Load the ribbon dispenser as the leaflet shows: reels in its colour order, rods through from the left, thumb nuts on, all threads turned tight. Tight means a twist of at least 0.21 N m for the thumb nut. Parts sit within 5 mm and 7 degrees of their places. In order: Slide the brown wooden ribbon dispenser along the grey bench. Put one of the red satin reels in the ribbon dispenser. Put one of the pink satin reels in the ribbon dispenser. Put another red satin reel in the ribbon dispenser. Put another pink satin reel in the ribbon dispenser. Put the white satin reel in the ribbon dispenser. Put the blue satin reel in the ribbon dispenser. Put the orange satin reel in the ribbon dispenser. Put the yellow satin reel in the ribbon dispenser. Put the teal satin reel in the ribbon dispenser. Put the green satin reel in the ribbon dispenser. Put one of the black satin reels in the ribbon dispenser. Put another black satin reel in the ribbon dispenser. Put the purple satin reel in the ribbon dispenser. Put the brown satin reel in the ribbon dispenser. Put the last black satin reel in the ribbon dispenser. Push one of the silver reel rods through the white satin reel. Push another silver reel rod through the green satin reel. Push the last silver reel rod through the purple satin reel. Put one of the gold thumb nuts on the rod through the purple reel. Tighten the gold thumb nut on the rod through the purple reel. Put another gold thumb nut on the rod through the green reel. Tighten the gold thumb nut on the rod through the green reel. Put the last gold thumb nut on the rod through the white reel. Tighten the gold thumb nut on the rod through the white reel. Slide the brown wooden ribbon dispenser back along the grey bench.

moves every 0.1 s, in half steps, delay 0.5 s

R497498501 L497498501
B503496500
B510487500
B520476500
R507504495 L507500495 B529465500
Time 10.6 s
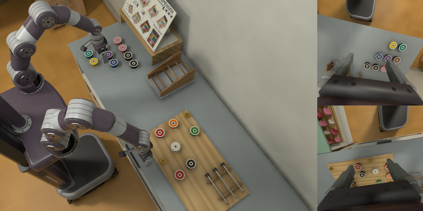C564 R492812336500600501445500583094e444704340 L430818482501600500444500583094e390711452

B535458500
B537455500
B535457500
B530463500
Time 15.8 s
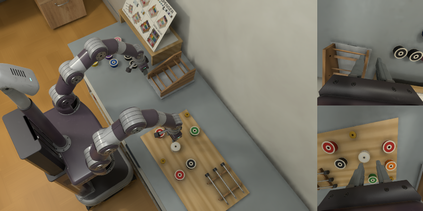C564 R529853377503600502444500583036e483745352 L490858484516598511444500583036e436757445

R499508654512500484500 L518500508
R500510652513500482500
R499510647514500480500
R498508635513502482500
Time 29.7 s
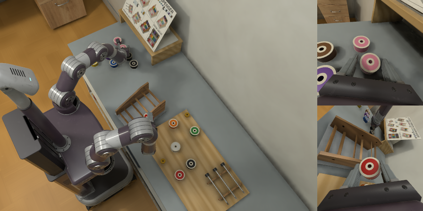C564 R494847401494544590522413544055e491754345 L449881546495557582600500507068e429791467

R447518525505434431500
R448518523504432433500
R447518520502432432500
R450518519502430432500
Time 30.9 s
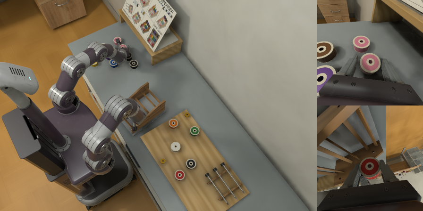C564 R462856418465576555412494453055e468748366 L449881546495558582600500507068e429791467

hold
R499500497
R497504498
R497512498
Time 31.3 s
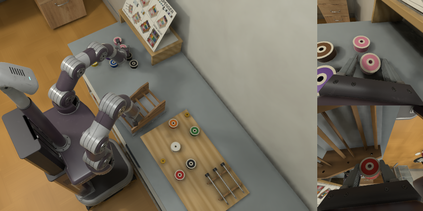C564 R458857419468582548424509435055e462746368 L449881546495558582600500507068e429791467

R496526500501500503500
R496540500
R497550498
R498554496
R498546499500500500500
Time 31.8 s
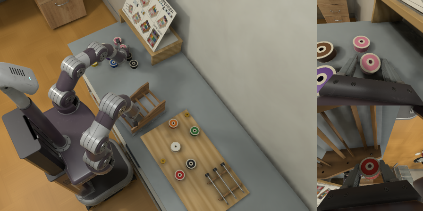C564 R458858419468582548424508435055e462747368 L449881546495558582600500507068e429791467

R497534501
R497518501
R497508501
hold
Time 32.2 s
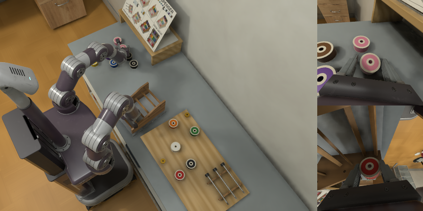C564 R457868420467581548424507435055e465753373 L449881546495558582600500506068e429791467

hold
hold
hold
hold
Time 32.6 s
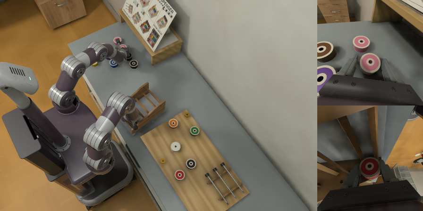C564 R457874420467581548424507435055e467760376 L449881546495558582600500506068e429791467

hold
R500498496
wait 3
R498500499500500500510 L499496497500500500477
R498498499500500500509
R499498497
hold
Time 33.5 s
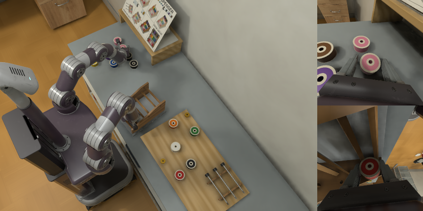C564 R457874420467581548424507435055e467760377 L449881546495558582600500506068e429791467

R500492496 L499492497
R501478494 L499482497
R505460487502500497500 L500466488500502504500
R515444474502498492500 L501452470497506512500
R533436454501498482505 L502446444492510526500
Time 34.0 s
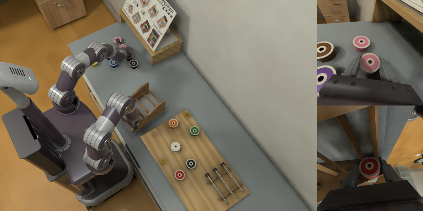C564 R456874420467581548424507435064e467760377 L449881546495558582600500506055e429791467

R557440433499496469500 L506448413487518539500
R580452417496496459500 L507454391482522547500
R598466406493496452500 L508456382479526553500
R609478403485496450500 L506460377476530553500
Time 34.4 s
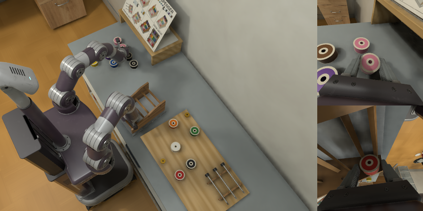C564 R457870419467581548424508435064e466756374 L449878546495558581600501506055e428788466

R617490406480498451500 L506462377476532553500
R620500408473500455500 L506464377477534552500
R623510407465502457500 L507464375477536549500
R621516406459504458500 L507466375475538548500
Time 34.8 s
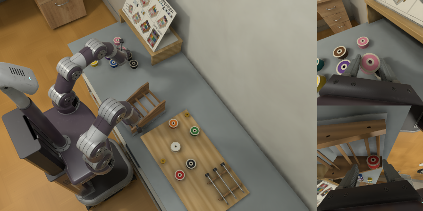C564 R468858407483586548429523434069e462744359 L450868530490563577597524493055e431773457

R618520404456504461500 L507468375475542548500
R611524400453506461500 L507470375475546548500
R603526393450510462500e531552506 L509472376476548546500e498480460
R593524387447512463500e536556509 L509476376476548546500e493478432
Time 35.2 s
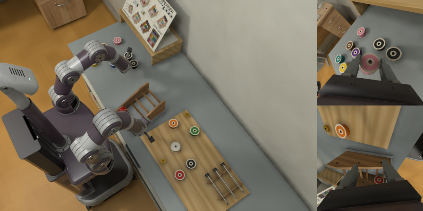C564 R493856388512592538441538429069e460741347 L453860504483570570577554465055e435760443

R581520383445514464500 L509480376478550547500e495484433
R565518378445516464500 L509484376476552546500e497488436
R552514378447518465500 L511490377476554546500e504492437
R537512395454516471500 L511500380475554548500
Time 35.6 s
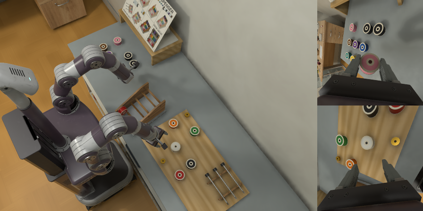C564 R518861369538592511449531419069e465748346 L456853478479574563541566436055e435750428

R523508423465512480500 L515510382473554547500
R511502453479508488500 L515520386471550546500
R502498480 L514530395470548545500
L513532413472540537500
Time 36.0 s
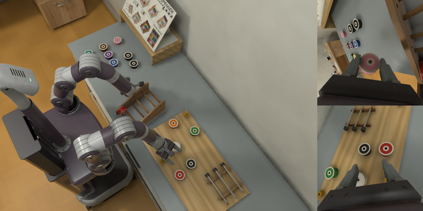C564 R536867345559577475447512416069e474760348 L459849452477577559492559420055e434746414

L508528438478528526500
R497498501498500499500 L505518464485516514500
hold
L499502497497502501500
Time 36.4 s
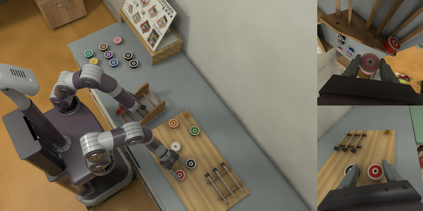C564 R542869329566559453441500419069e481770348 L462850427473579555445534424055e438749402

hold
hold
R498498499 L498498499
R498500499 L498500499
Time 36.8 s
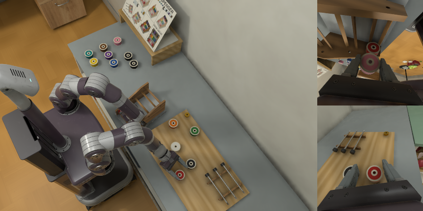C564 R542869328566558452441500419069e481770348 L465856413468581549425510435055e443754396

R496506500 L498504499502500501500
R492516498 L498512499
R491528495 L498528499502498501500
R491538495 L498544499503498499500
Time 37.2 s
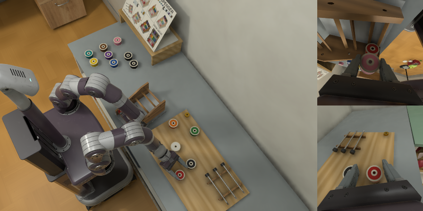C564 R542869328566558452441500419069e481771348 L465856413468582548424509435055e443754396

R495542497 L498556499
R497540501 L496558500
R496532500 L494548503
R496520502 L492534507
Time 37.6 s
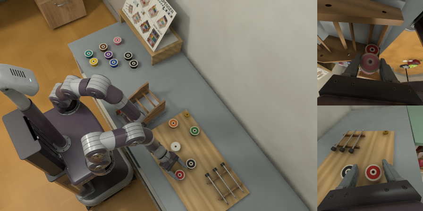C564 R542872327566558452441500419069e482772348 L466858413468581549424509435055e444756395

R497510501 L492518507
R497502501 L492508507
hold
hold
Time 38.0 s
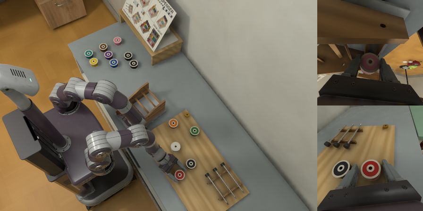C564 R541881326566558451441500419069e485780349 L465870412467580550425509435055e450764393

hold
hold
hold
R496496502
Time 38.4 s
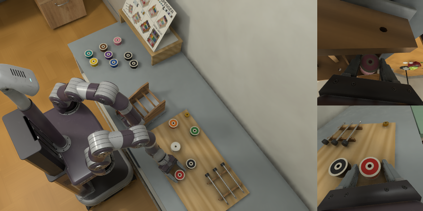C564 R541883326566558452441500419069e486783349 L464874414467581549425510435055e451767393

hold
hold
R499498502
hold
R497498501500500500477 L497500501500500500510
L497500501500500500509
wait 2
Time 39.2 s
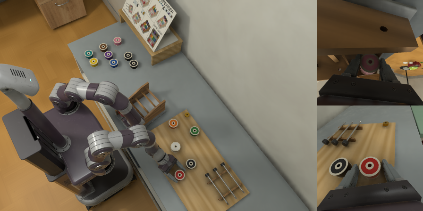C564 R541883327566558452441500419069e486782349 L464874414467581549425510435055e451767393

R499496502 L498496499
R497486501 L499484497
R496474500 L499470497
R492464502506508501500 L500452504505506499500
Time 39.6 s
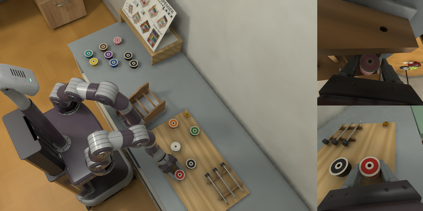C564 R541883327566558452441500419055e486782349 L464874414467581549425509435065e451767393

R482460508514520508500 L503436515511514497505
R467466513524536514500 L506430542523532497500
R456476521536550518500 L507432573534548497500
R448484530544558520500 L507434592541560501500
R447486536550560522500 L508438599543568506500
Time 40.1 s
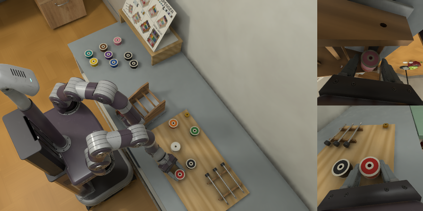C564 R540880327565558452441500420055e485780349 L464870413468580550424510435064e450765393

R446486538553562521500 L507444603541572512500
R448484542551562520500 L505450600537572519500
R451484546550560517500 L501460595532570525500
R453482549549560515500 L497470593529568530500
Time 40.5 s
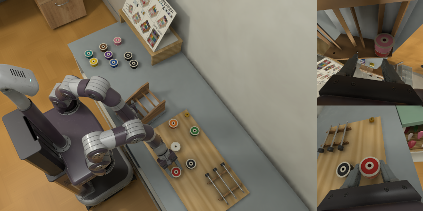C564 R533874330545574449420507440055e482769350 L466856424485570570411521460069e443756393

R458478550549562512500 L492482590522566534500
R460476553549562512500 L490492586518562538500
R464474558548564509500e497484485 L487502583513558537500e451486606
R468470560546568508500 L485508582510558538500e435488606
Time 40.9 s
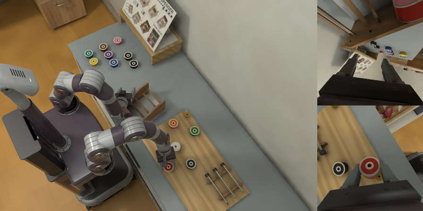C564 R523870338514593466402509483055e483757348 L467845446518549585402514513069e437751398

R470466564543572506500 L482516584508558542500
R471462566539574504500 L478520587507556543500
R474462570536578502500 L475528592507556543500
R475462571532580500500 L471534594508556546500
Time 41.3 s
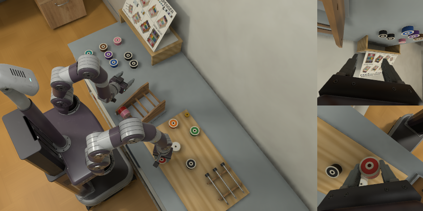C564 R515866349498600496404499528055e482749343 L466842465545545577418485556069e432748415

R476462574526584499500 L467538598511554550500
R476464574519586499500 L466540600513552554500
R472470574511586497500 L465542605516552556500
R467476569503584495500 L464542606522550559500
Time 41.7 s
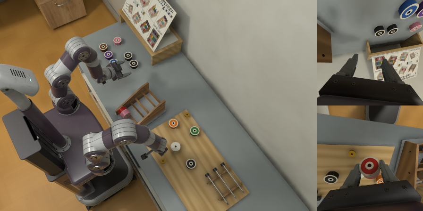C564 R509859361500597525431482570055e476744340 L462846483558557559455462581069e419746436

R459484567495584493500 L464542611527546562500
R451494564489580491500e485490582 L466538612532542565500
R442506561481574489500e488510606 L469532609537538565500
R430518554475570488500e479532624 L472526609540534567500e518534513
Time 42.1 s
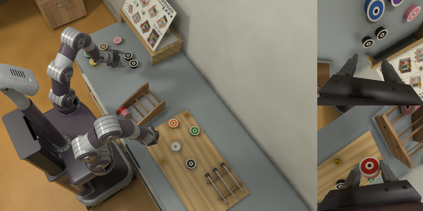C564 R503852376520592533483471594055e461740341 L455854504553574541507448585069e411748452

R420530546469562489500e472552629 L473522607543530569500
R419534541468554491500 L477514612550528570500
R435530529473538494500 L481514602547524571500
R456524516481524496500 L482508591546520568500
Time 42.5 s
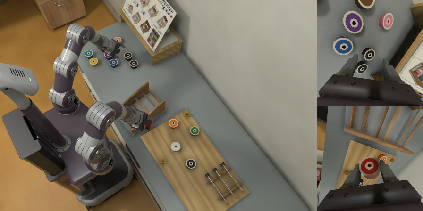C564 R494850389540591508537476590055e454736353 L447864526529586542557449564069e413756465

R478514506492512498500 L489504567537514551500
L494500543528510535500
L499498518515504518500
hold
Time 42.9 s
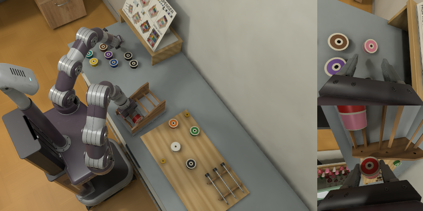C564 R478855399544584469570489570055e448745378 L440869549498578563589473536069e419769471

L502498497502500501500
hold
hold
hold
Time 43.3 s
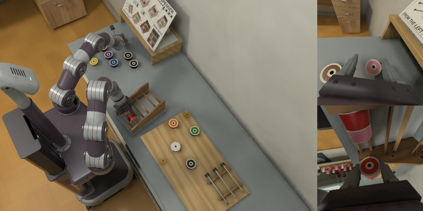C564 R474858400543581461575491565055e445751386 L437870563481558579597499524069e425784476

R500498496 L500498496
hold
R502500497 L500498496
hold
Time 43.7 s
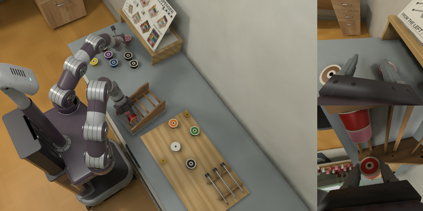C564 R474858400543581461575491565055e445751386 L437870563480557579597500524069e426786476

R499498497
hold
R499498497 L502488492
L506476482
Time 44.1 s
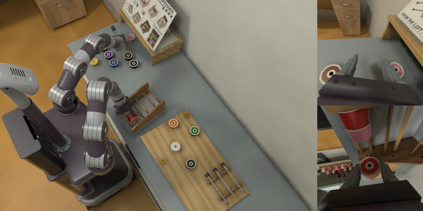C564 R474858400543581461575491565055e445751386 L438870562480557579597500524069e426786476

L512456468
L516440452
L517434447
L512446459
L508468474
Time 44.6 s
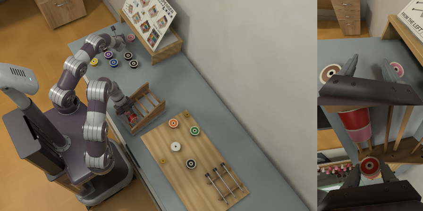C564 R474858400543581461575491565055e445751386 L438870562480558579597500524069e426785475

hold
L500496496
hold
hold
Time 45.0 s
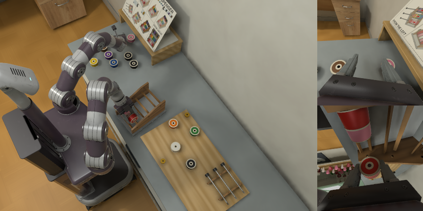C564 R474858400543581461575491565055e446751386 L441859554481557580597500524069e427774469

L499496497
L500496500500502500500
R501502494499502502500 L497494510495512504500
R503510488 L493490517488524509500
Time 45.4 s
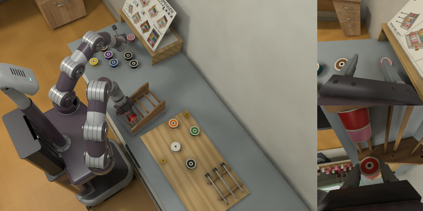C564 R474858400543581461575491565055e445751386 L442856551480558579597500524069e427770467

R504524486 L494490519478544510500
R503536488500502500500 L501494514468562507500
R502548492 L515506497465570493500
R502554497 L530520480467570481500
R500542496 L533528479478556478500
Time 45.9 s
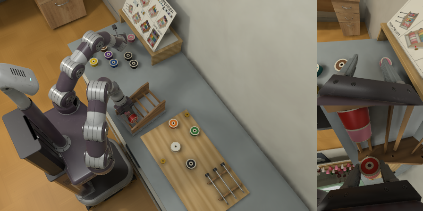C564 R474858400543581461576492565055e446752386 L442855552482558579598502521069e427770467

R500524496 L529528489493540480500
R500516496e499506506 L530528496499534481500e476568505
R500514496e500506507 L532534512508534482500e484578516
R502510497 L542550540523536483500
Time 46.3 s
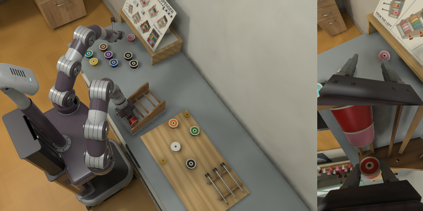C564 R475865398542581459577492564055e447756390 L443855555510573568598505481069e416764470

R502506497499500502500 L542556556535534488500
L531542550532524493500
L518524533525514496500
L508508514
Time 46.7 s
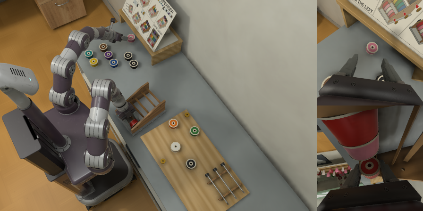C564 R475872397542581460577492564055e448761394 L450861553540575553586490450069e409775471

hold
hold
hold
L505506503
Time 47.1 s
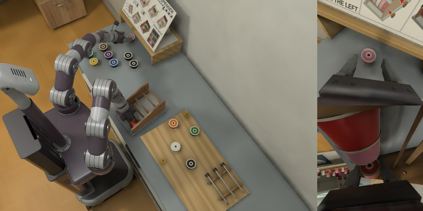C564 R476874397541582460577493564055e448762394 L457872563557561554571496430069e407797476

L511516509
L516526512
L518532513
L515530511
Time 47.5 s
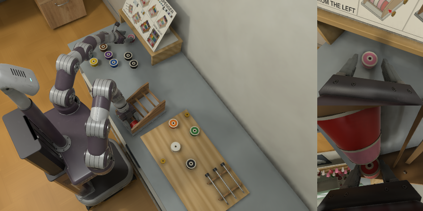C564 R476874397541582460577493564055e448762394 L458873565559558557569500428069e407803476

L509524508
L505512503
hold
hold
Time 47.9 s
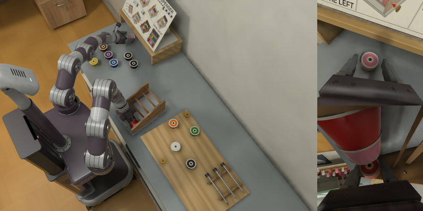C564 R476874397541582460577493564055e448762394 L460877567559558557569500428069e409807478

hold
hold
L499496497
L498494499
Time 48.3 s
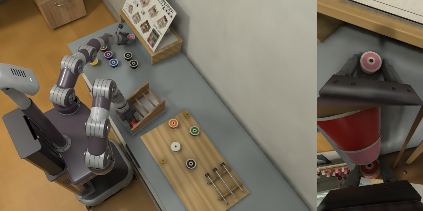C564 R476874397541582460577493564055e448762394 L463883569559558557569500428069e410813480

hold
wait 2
R499498497500500500510 L499496497500500500477
R499498497500500500509
hold
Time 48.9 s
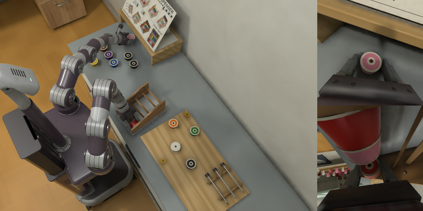C564 R476874397541582460577493564055e448762394 L463882569559558557570500428069e410813479

hold
hold
hold
R499492497 L499494495
R497480498 L495486493
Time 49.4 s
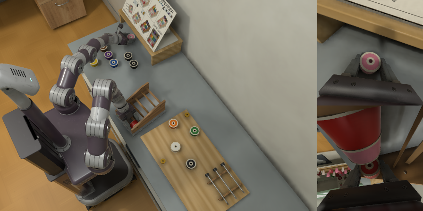C564 R476874397541582460577493564055e448762394 L463882569559558557570500428055e410813480

R497464498504502498500 L488474484
R500446496509508496500 L477462471
R512438486518520492505 L473456450491500495500
R530440476531534486500 L477452424480500491500
R548448465543548481500 L487454398465498489500
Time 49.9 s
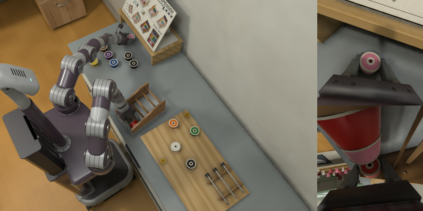C564 R476873397541582460577493564064e448762394 L462882569559558557570500428055e410813479

R561456459553558480500 L501458378451494485500
R565464455556564479500 L510460365441492487500
R568470454554566478500 L511462361439490490500
R569480456551568479500 L507462359438490495500
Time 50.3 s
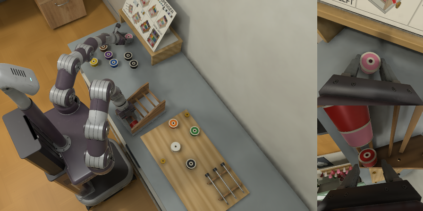C564 R476864396541583463580486558069e448753387 L459876564559558556570497429055e407804475

R570492459549570482500 L505462355439490497500
R569506464545570482500 L505462355440488500500
R568520465540572479500 L503464354443486502500
R568530470536572477500 L501466353445488503500
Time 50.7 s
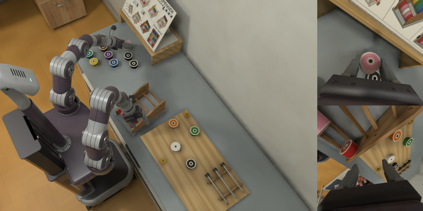C564 R488855389541588478591461513069e453743370 L459867541564566540571469437055e406783467

R567538472533574475500 L498466351447488504500
R563542474529574470500 L497468353450486506500
R562544476525576464500 L498470351454486508500
R561540478526574459500 L501474350456486509500
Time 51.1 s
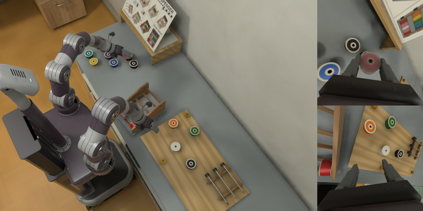C564 R503853381544589488577456454069e458741359 L461859512564575517574444463055e406765459

R559534478524574454500 L501480350455484511500
R554526478523574451500 L502486351457482515500
R550520481522568450500 L504494352458482517500
R540514482520556454500 L510502354459480523500
